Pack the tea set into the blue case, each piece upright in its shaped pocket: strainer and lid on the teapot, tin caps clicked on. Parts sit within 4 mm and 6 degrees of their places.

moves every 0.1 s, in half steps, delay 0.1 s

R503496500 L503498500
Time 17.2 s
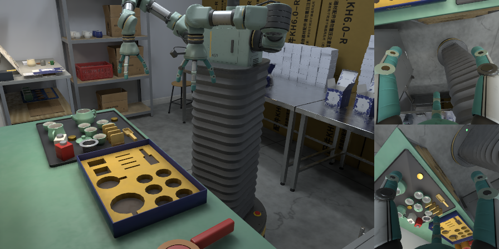C522 R429577606500600500581500441142t500418647i571541647m429541647e431487671 L507569530500600500419500559142t500582647i571459647m429459647e573509506

hold
R499496506500502500500
R493496511498504501500
R486494517497508503500
R478492524497510503500
R469492531495514504500
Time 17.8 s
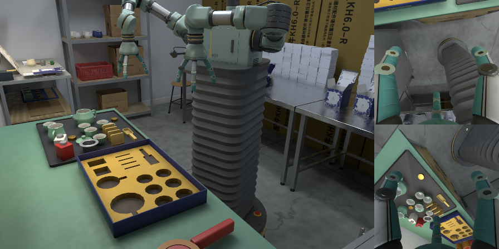C522 R428576608500600499580500440142t500418647i571541647m429541647e431488673 L506569530501600500419500559142t500582647i571459647m429459647e573509506

R462492539494516502500
R459494545494518502500
R457498551493520501500
R457504554492522499500e502544566
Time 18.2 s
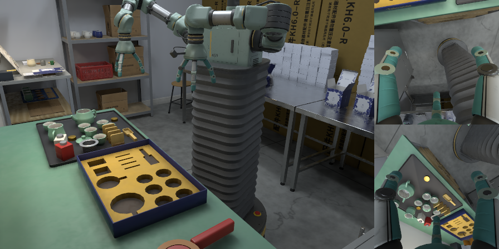C522 R422576613498600496574498433142t500418647i571541647m429541647e432491681 L506569530501600500419500559142t500582647i571459647m429459647e573509506

R458512559490524498500e501556567
R461520559492524496500e501566567
R466530557492524494500e500574562
R471538550491522492500e499584558
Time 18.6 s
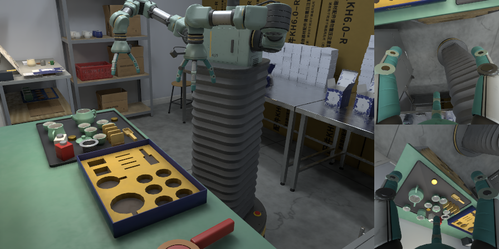C522 R414577622499600491565494424142t500418647i571541647m429541647e433499693 L506569530500600500419500559142t500582647i571459647m429459647e573509506

R479548541491520489500e496594548
R487558529491518486500e492604538
R494568515492514484500e488612523
R503572497492510484500e485618510
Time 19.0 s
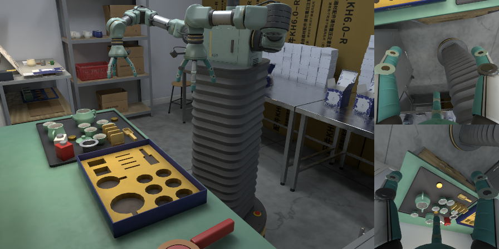C522 R410585629504599485555486417142t500418647i571541647m429541647e433514703 L506569530500600500419500559142t500582647i571459647m429459647e573509506

R512574480492504484500e480620491
R521576462493500482500e478624477 Le496502501
R526574444494494484500e473622455
R531566425496490485500e470616436
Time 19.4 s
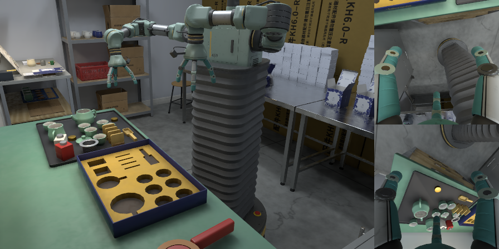C522 R410597627513597480549476416142t500418647i571541647m429541647e431532703 L506569530501600500419500559142t500582647i571459647m429459647e573509506

R537556410495484488500e469600422
R539546400498480491500e468588405
R541536393501478494500e467572392
R542524387502476499500e468554383
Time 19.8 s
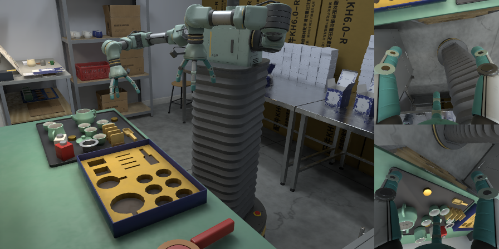C522 R416608613522595479553470421142t500418647i571541647m429541647e426549692 L506569530501600500419500559142t500582647i571459647m429459647e573509505

R540512386503474503500e470536377
R540500389505472506500e473520374
R537492394506472511500e478506373
R533484399506472513500e482494375
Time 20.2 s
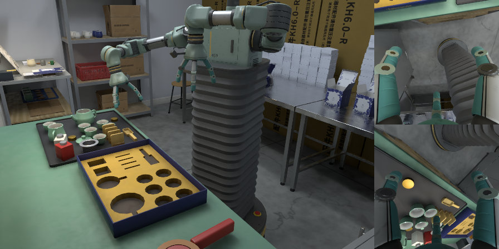C522 R422612595525595484564471429142t500418647i571541647m429541647e421556674 L506569530501600500419500559142t500582647i571459647m429459647e573509506

R529476406506474516500e487484381
R525470414507476518500e490472388
R521466422508478519500e494464393
R519464432507480520500
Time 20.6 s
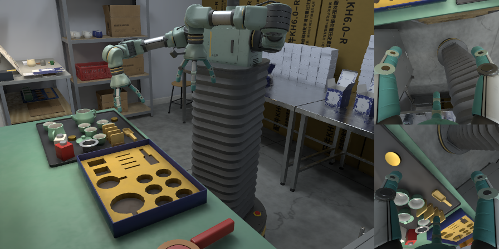C522 R426609579520598491576479438142t500418647i571541647m429541647e419554655 L506569530501600500419500559142t500582647i571459647m429459647e573509506

R515464440507482520500
R512466449507484520500
R510468458505488519500e506466432
R507470465504490515500e505462446
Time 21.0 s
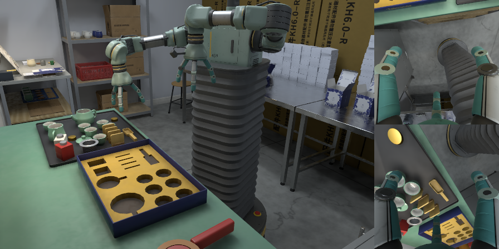C522 R428604569509600497584491446142t500418647i571541647m429541647e418548641 L506569530501600500419500559142t500582647i571459647m429459647e573509506

R507474474503492513500e505470456 L504498502
R505482481502494509500e506482466
R504488489e505492475
Re503492485
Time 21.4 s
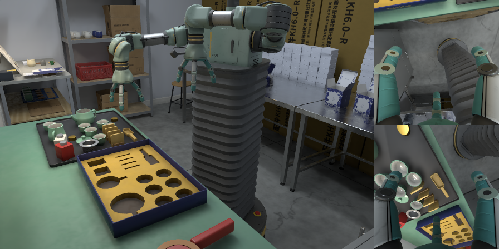C522 R429600564502600500587498450142t500418647i571541647m429541647e419543634 L507569530501600500419500559142t500582647i571459647m429459647e573509506

R503496500
hold
hold
R504496502501500502500
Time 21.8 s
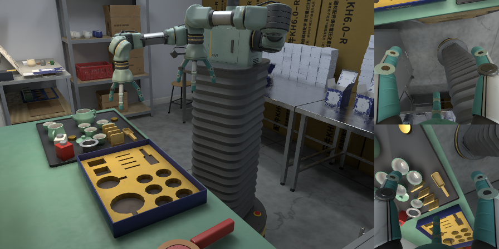C522 R428600563501600500587499451142t500418647i571541647m429541647e419542633 L507569530501600500419500559142t500582647i571459647m429459647e573509506

Rt500501500i499500500m501500500
R502512493t500509500i492496500m508496500 L517498496
R503538482t500512500i490494500m510494500 L540498485
R503570469t500511500i491494500m509494500 L565498472
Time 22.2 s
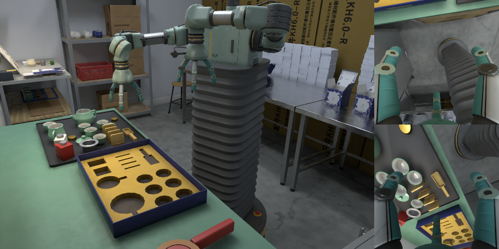C522 R428601563500600500587500451137t500423647i566538647m434539647e419542633 L508569530501600500419500559142t500582647i571459647m429459647e573509505

R504594461t500508499i491495499m509495499 L586498462
R502596462t500506500i491495500m509495500 L599498457
R502580475498500501500t500505500i491495500m509495500 L606498456
R501552486t500506500i490494500m510494500 L608498455
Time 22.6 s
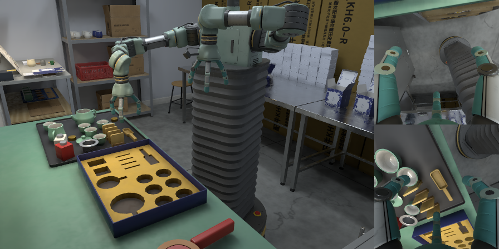C522 R428613557500600501587500451114t500434647i556532647m444532647e422550627 L519569524500600500419500559142t500582647i571459647m429459647e586510503

R502526496t500507500i490494500m510494500 L608496457
Rt500508500i490494500m510494500 L608496457
Rt500508500i490494500m510494500 L606498456
Rt500508500i490494500m510494500 L605498454
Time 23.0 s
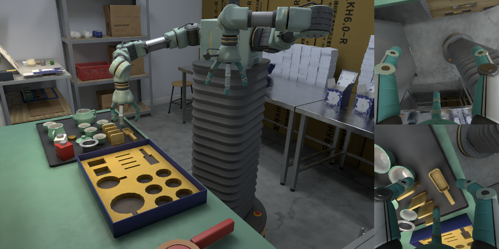C522 R428620555500600500587500451091t500442647i545526647m455526647e423554626 L536569517500600500419500559142t500582647i571459647m429459647e605510503

Rt500508500i490494500m510494500 L605498454
Rt500508500i496497500m504497500 L606498456
R501498502t500511500i496497500m504497500 L606498456
Rt500512500 L605498457
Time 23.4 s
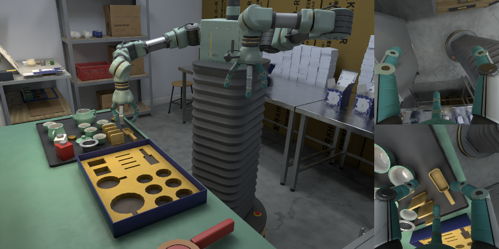C522 R428620555500600500587500451068t500453647i534519647m466519647e423554626 L555569508500600500419500559142t500582647i571459647m429459647e624513506

Rt500501500i495498499m505498499 L605498457
Rt500504499i490495498m510495498 L603498458
Ri497499499m503499499 L602498457
Rt500509499i495497499m505497499 L589498463
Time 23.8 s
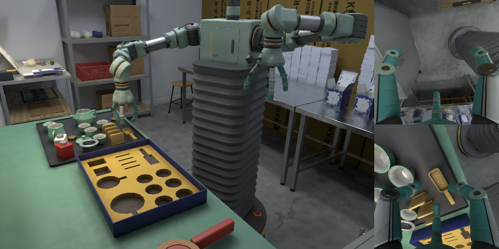C522 R429620555500600500587500451053t500460646i528516646m472516646e423554626 L572569500500600500419500559142t500582647i571459647m429459647e640516512

Rt500503501i505503501m495503501 L569498471
Rt500501501 L546498483
hold
Rt500499500 L509496498
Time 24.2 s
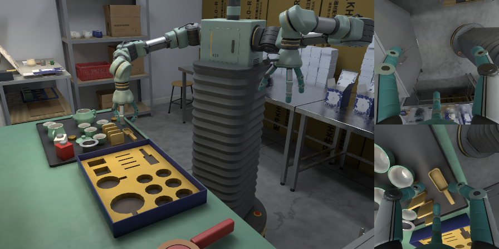C522 R429620555500600500587500451054t500464647i530518646m470518646e423554626 L583569495500600501419499559142t500582647i571459647m429459647e649520518

hold
hold
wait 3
R501496504 L499496506
R499494506 L501494507
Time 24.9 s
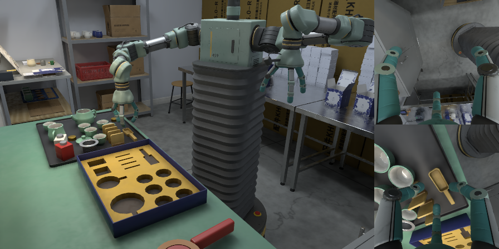C522 R429620555500600500587500451057t500464647i532518647m468518647e423554626 L584569495500600500419500559142t500582647i571459647m429459647e650520518

hold
R501496504
hold
hold
hold
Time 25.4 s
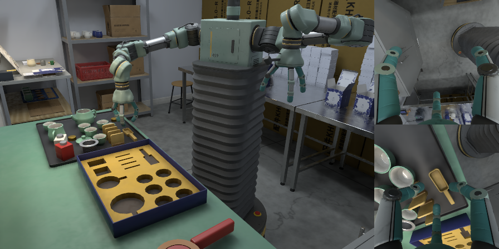C522 R429620556500600500587500451057t500463647i532518647m468518647e423554626 L584569495500600500419500559142t500582647i571459647m429459647e650520518

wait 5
R501498502
R504502502
R504516502
R503534503
R500550503
R500558503
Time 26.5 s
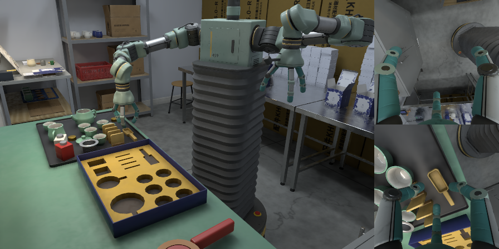C522 R429622555500600500587500451057t500463647i532518647m468518647e424555626 L584569495500600500419500559142t500582647i571459647m429459647e650520518

R500552503
R503544503
R500526503
hold
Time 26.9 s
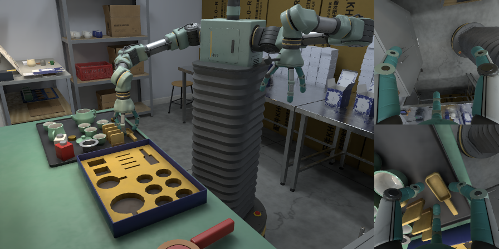C522 R429631555500600500587500451057t500463647i532518647m468518647e425560625 L584569495500600500419500559142t500582647i571459647m429459647e650520518

R500502503
hold
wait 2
Rt500505500i496497500m504497500
hold
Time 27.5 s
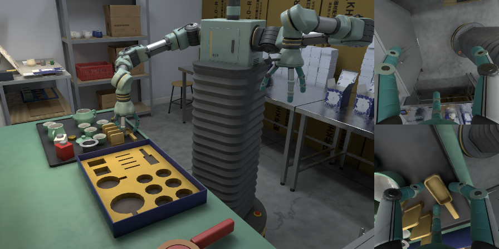C522 R429633555500600500587500451057t500463647i532518647m468518647e426561625 L584569495500600500419500559142t500582647i571459647m429459647e650520518

Rt500505500i496497500m504497500
Rt500505500i496498500m504498500
Rt500505500i496498500m504498500
Rt500505500i498500500m504498500
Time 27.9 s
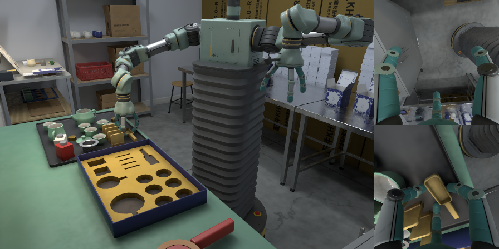C522 R429633555500600500587500451046t500469647i528516647m473515647e426561625 L584569495500600500419500559142t500582647i571459647m429459647e650520518

Rt500500499i500500499m504498500
Rt500499500m505498500
Rm505498500
Rm505498500
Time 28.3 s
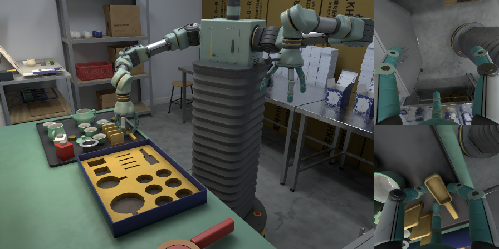C522 R429633555500600500587500451043t500471646i528516646m476513647e426561625 L584569495500600500419500559142t500582647i571459647m429459647e650520518

Rt500502500i498499500m503499499
Rt500506498i493497498m506497497
R500486503t500506498i492496498m507497497
R500468503t500506498i491496498m507497497
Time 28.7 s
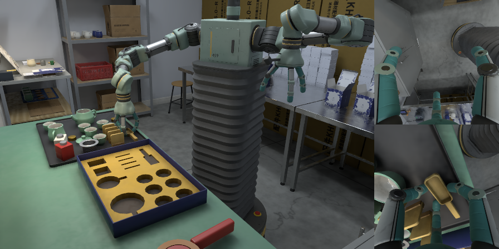C522 R429633555500600500587500451039t500472647i528516646m479511646e426561625 L584569495500600500419500559142t500582647i571459647m429459647e650520518

R500448503
R501432502
R501422502
R501418502
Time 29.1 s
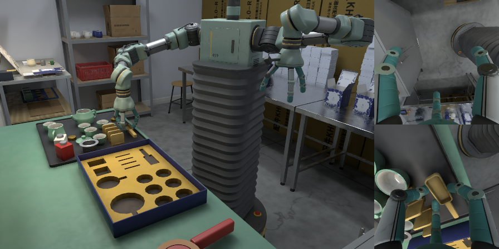C522 R429627555500600500587500451035t500476645i528516647m481509645e424558625 L584569495500600500419500559142t500582647i571459647m429459647e650520518

R501416504
R501418504
R500424503i492495497
R500438503
